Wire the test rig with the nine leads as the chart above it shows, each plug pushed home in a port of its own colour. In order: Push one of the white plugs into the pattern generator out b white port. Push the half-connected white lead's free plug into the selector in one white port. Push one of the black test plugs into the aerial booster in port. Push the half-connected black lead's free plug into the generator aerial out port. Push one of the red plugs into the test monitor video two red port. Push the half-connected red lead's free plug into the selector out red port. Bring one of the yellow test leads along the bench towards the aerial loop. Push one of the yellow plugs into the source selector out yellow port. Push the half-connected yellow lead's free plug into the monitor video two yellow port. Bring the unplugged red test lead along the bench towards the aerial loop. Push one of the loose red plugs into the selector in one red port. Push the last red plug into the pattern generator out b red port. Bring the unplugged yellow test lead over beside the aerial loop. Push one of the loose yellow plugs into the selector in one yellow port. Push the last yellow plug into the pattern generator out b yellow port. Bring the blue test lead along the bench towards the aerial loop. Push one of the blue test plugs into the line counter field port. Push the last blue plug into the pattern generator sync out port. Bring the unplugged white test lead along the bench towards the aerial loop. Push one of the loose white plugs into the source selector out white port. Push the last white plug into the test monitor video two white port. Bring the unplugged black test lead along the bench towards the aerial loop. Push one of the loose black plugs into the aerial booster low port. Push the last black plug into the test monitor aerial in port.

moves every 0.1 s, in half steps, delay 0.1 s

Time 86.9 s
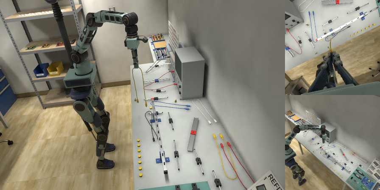C533 R474635546500600500485500401003e411573607

R498504517500498500500
R497508538
R497510559500496500500
R496512573500494500500
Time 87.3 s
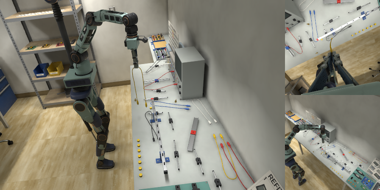C533 R474637550500600500486500401003e409571610

R494516588500494500500
R493518601500494500500
R494520613501492502500e463470555
R493522624501492502500e460472554
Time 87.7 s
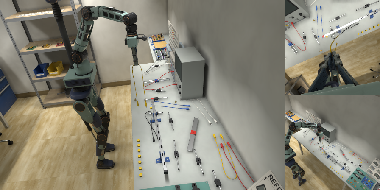C533 R473640569501600500490500400003e401564620

R493522624501492502500
R492524622502492499500
R492524622502490499500
R493522624502490499500
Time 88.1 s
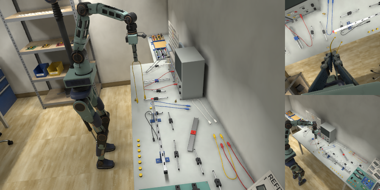C533 R471645596500600499497499400003e392558630

R494520611501492502500
R493520601502494501500
R495524586502494499500
R496528571
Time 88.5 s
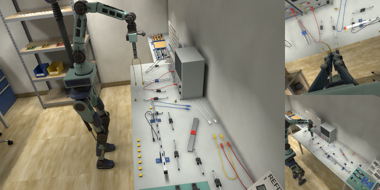C533 R470650621500600500503500400003e387556635

R497528552500496500500
R499526535
R499522519
R500520506
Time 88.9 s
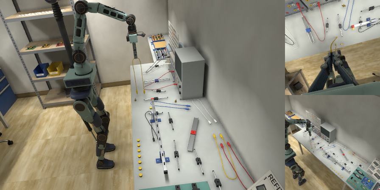C533 R469656633500600499506499400003e386556638

R500518500502500499500
R500518500
R500518500
R500518500
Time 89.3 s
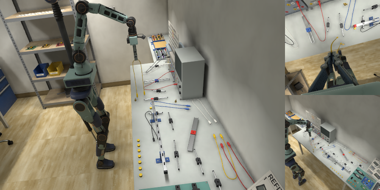C533 R469660634500600500506500400003e388557638

R499522511
R498528525
R498532554
R496534580
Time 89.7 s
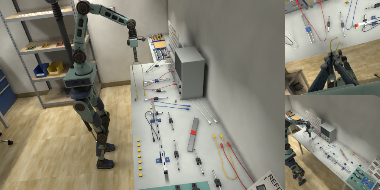C533 R469665636500600500506500400003e389557639

R495544599
R493554609
R494564611
R493570609
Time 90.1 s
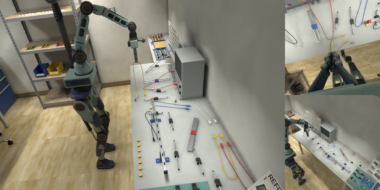C533 R468675656500600499506499400003e393559646

R493574607
R494576605e535536561
R495580600e536542565
R494586595502500499500e537548563
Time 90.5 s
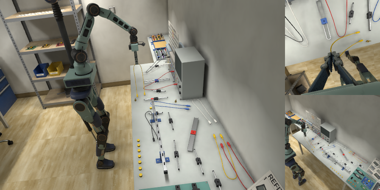C533 R466691679500600499506499400003e401566658

R495590590e536554561
R494594588e535562563
R495596584e533566562
R495596578e530570560
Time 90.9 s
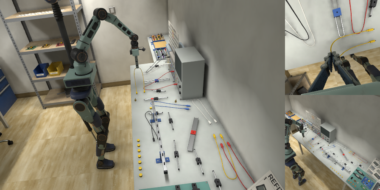C533 R465711700500600499506499400003e409579672

R497586567e524568552
R498572556e515558542
R497552542e510544530
R497534530502500499523e507530519
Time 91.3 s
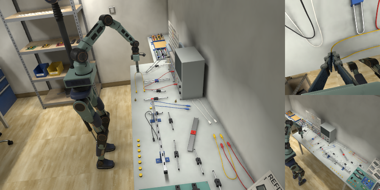C533 R464730715500600499506499400003e414594685

R500518515e504516509
hold
hold
hold
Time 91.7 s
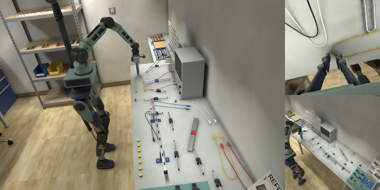C533 R464735719500600500506500400026e415598687

R500500500
hold
hold
R500478500
R501456498
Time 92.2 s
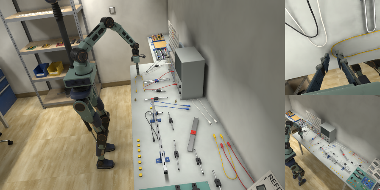C533 R464734718500600500506500400026e415598687

R504446483497510497500
R507454463494522493500
R512474441491534490500
R517492421488548487500
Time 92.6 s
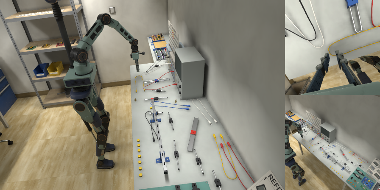C533 R465724713504600497494498400026e411591685

R517502413488552485500
R519502413486552485500
R518500411486554485500
R518502411486554485500
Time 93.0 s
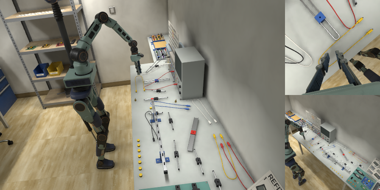C533 R469724694511598485456491411026e406588688

R518502411486554485500
R518502411485554483500
R518502411485554483500
R516502411486554485500
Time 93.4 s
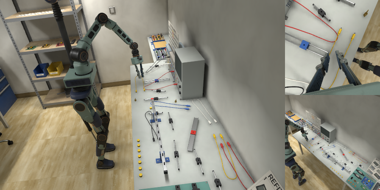C533 R473724674513595471423491437026e403592693

R516502409486554485500
R516504417486550485500
R513508431486544487500
R511512446489538488500
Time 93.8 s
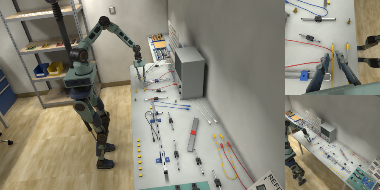C533 R476724655509590457404497473026e406601698

R506516466492530494500
R502518483493522498500
R500510494496510499500
hold
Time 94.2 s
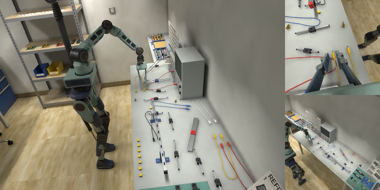C533 R478728649503587450400499493026e409610700

R500500500
hold
hold
hold
R500518500499500498493
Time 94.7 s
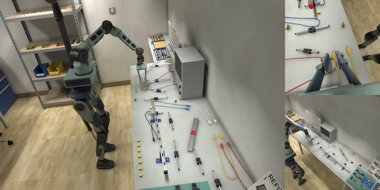C533 R478728649503587450400500493026e410611700

R502538499
R502550499
R501550498
R499542498
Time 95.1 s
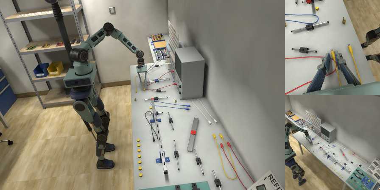C533 R478736649504586450400500493019e411616701

R502530499
R500516500
R496512501502500501481
R496512501
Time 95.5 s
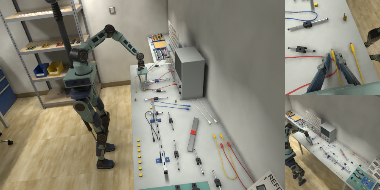C533 R478740648505586450400501493019e413620701

hold
hold
hold
hold
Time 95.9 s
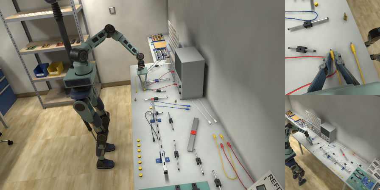C533 R479740648505587450400502493011e413620701

hold
hold
R494492508
R492470517501498504500
R494438518499494502500
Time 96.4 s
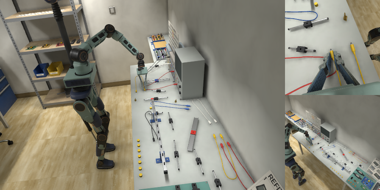C533 R478739649504587450400501493011e412619701

R494414516498490501500
R488394509500478500500
R484382500500466500500
R487376497500460500500
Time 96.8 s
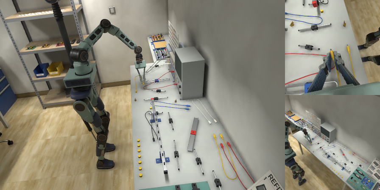C533 R477722653509587451401501483011e404605701

R499376502498456501500
R517382516496456501500
R532386529498456501500
R548392541498454501500
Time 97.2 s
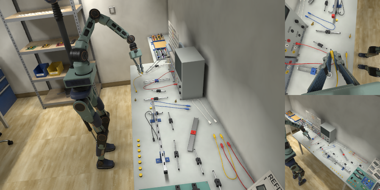C533 R476696654524587457412501453011e389582693

R561406550498452501500
R571442560500450500500
R583478563500446500500
R586520562499446498500
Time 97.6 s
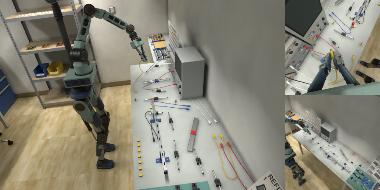C533 R488677664537587467434500425011e386572682

R584552561501448498500
R582572559502450499500
R577586557502454499500
R574592553504454499500
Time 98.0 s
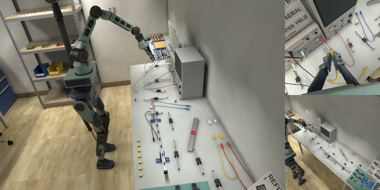C533 R506685677547587483468499405011e400577679

R571590550504458499500
R571582542504466499500
R568572532502474499500
R565560520502482499500
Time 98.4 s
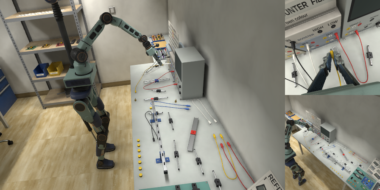C533 R522704688550587498498500400011e419589675

R559548512
R547536504
R534526504501498498500
R519514501
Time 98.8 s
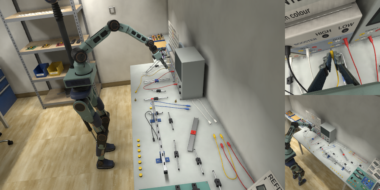C533 R535714691549587503506500400011e430603672

hold
hold
hold
R502500501501506502500
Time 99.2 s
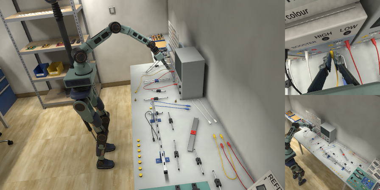C533 R537716691550586504507500400011e431605671

R504500501501510502500
R504500501500510500500
R504500499498508501500
R504500499
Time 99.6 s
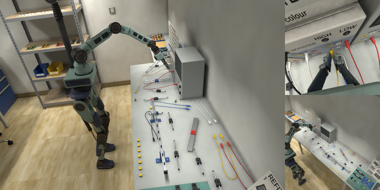C533 R538716692550587501501501400011e431607673

R506500500500502500500
R508500500
R512498499
R515500500
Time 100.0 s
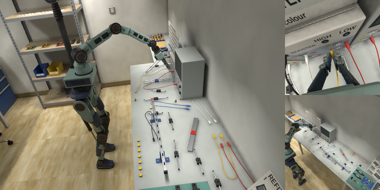C533 R539715692550587500499500400011e432609674

R517500502
R519500501501500496500
R523498500
R525498502500500494500
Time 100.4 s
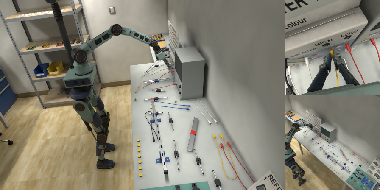C533 R541715692549587500499500400011e433611673

R529496501
hold
hold
R510496499
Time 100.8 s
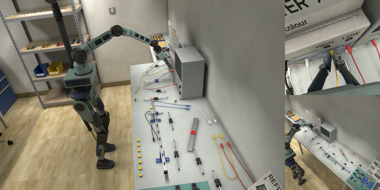C533 R543716692549587499499500400011e434613673

R499498498501500498500
R496498499
R493498498500500500500
R493498498
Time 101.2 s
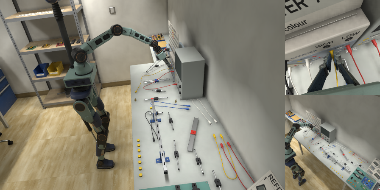C533 R543716692550587500499501400011e433612673

hold
hold
R493498498499500502510
R493498498499500502508
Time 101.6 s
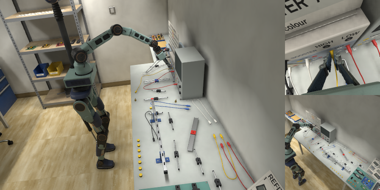C533 R543716692550586500500501400011e433611673

hold
hold
R492492500
R477478500
